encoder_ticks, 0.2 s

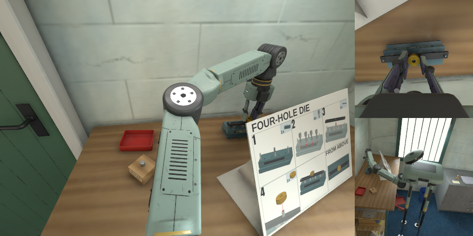R joints -4 110 89 63 72 100 -63, 772 -298 975, 0 0 -100, -5 100 0, 28. Torso joints 607. Base. Camera 244 1 1352, 81 1 -59, 1 -100 0
1998,3300,3063,2760,2871,3183,1336,28,607,0,0,2048

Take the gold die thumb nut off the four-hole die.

1999,3315,3088,2759,2847,3169,1023,0,607,0,0,2048
